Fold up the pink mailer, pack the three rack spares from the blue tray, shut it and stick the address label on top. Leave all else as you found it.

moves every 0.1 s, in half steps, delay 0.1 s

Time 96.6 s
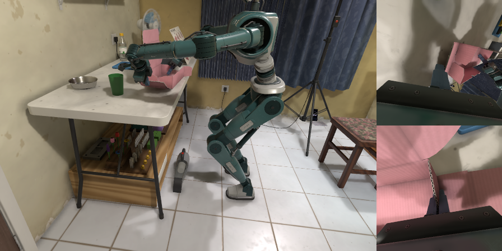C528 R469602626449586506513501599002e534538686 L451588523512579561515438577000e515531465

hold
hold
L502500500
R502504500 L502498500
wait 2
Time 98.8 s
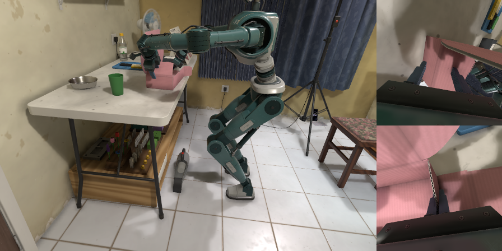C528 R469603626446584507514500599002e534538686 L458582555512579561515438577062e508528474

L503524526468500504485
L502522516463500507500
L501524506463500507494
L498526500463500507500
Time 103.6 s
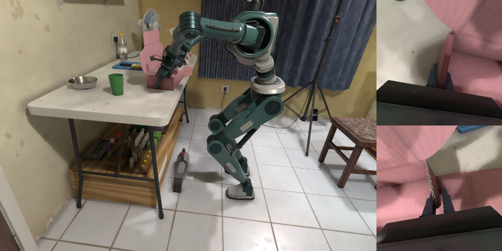C528 R470602625449586506512500599025e534537686 L458602555457590508519500598009e501515488

R508468497
R514446498
R518430498e505464509
R520426496500498498500e505458509
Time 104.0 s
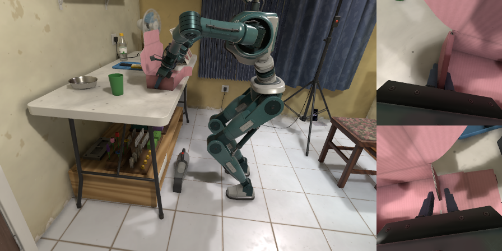C528 R473591625449586506512500599026e535532688 L458602555457590508519500598009e501515488

R522430495502494498500
R528448497507480495500
R536468496513466490486
R544486497519452488500
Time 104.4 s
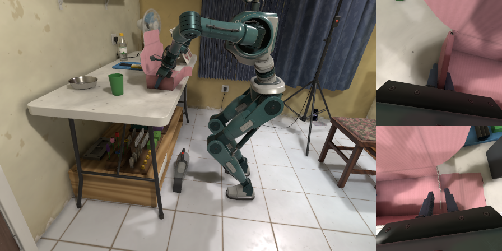C528 R479580624451587503498495600025e538526690 L458602555457590508519500598009e501515488

R548496496523442487500
R550502498524440485500e516480512
R550504498524440485500e513480510
R550504498522440485500e513482508
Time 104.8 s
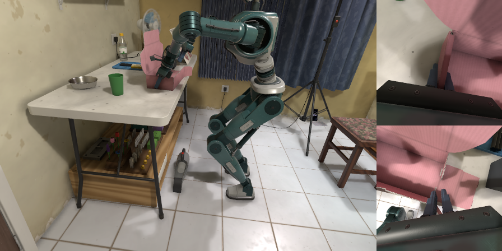C528 R490579623460592499455481587012e541522693 L458602555457590508519500598009e501515488

R550504500522440483500
R550502500522440483500
R548502500522440485500
R548502500523442487500
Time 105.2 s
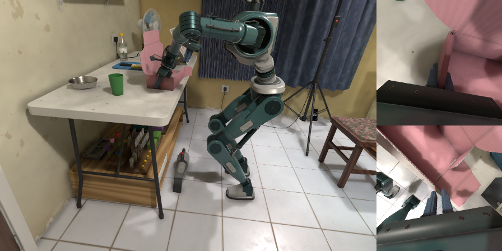C528 R500579623470595498424477560012e543520694 L458602555457590508519500598009e501515488

R548502500523444487500
R538502501519454488500
R526502501513466490500
R514502500507482495500
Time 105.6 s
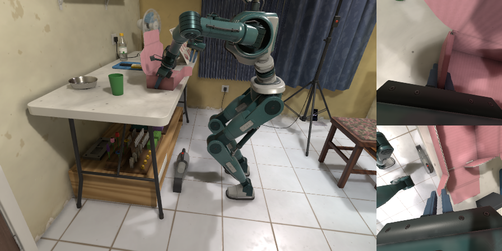C528 R510579624479598503405479522012e543518694 L458602555457590508519500598009e501515488

hold
hold
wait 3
R496500498
hold
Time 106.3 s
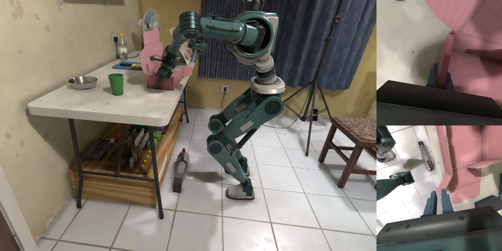C528 R511579624479598504404479519012e542518693 L458602555457590508519500598009e501515488

R498500500
hold
hold
R500518498
R500538498e494510497
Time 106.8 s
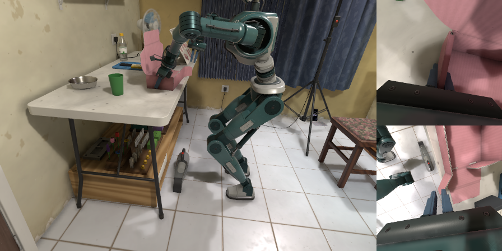C528 R510580623479598504404479519012e542518693 L458602555457590508519500598009e501515488

R500558498500500502500
R498568500502500504500
R498572500503500506500
R496564500501500506500
